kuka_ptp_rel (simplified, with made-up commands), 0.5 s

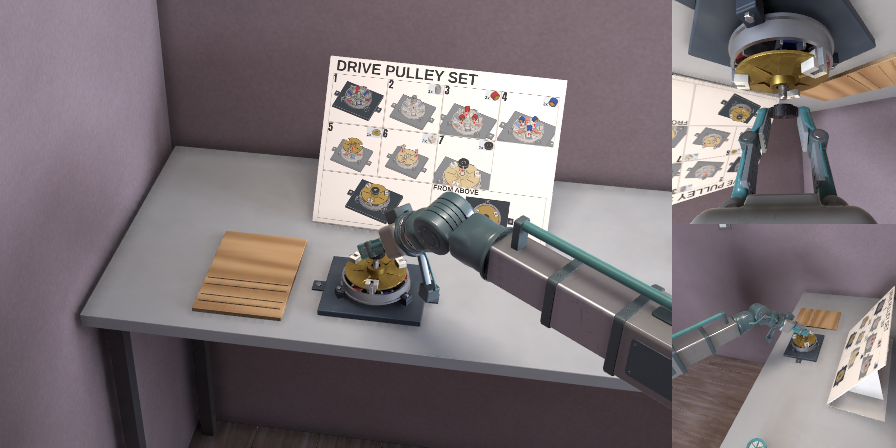R joints 34 91 87 84 -14 -44 -161, 695 -474 99, 52 -55 -66, 72 69 0, 31. Torso joints 525. Base. Camera 457 972 1185, 17 -80 -58, -98 -20 0

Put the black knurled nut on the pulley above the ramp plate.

PTP_REL {A1 -0.03, A2 -0.61, A3 0.2, A4 0.3, A5 -0.19, A6 0.58, A7 0.26}
GRIP(0.0)
